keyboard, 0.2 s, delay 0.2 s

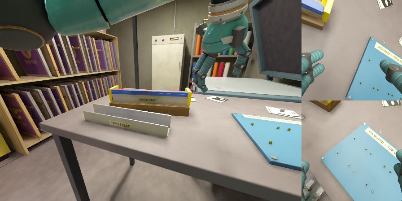R 411 16 184, -34 76 56, 86 1 51, 126, tips 0 -75 146, 12 74 147, -12 74 147. L 194 44 309, 34 84 41, 91 -40 7, 85, tips 0 52 145, 12 -50 147, -12 -50 147. Base. Head 0 20. Camera 215, 0 34 94, 100 0 0

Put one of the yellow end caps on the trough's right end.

B 5 -16 -1.3
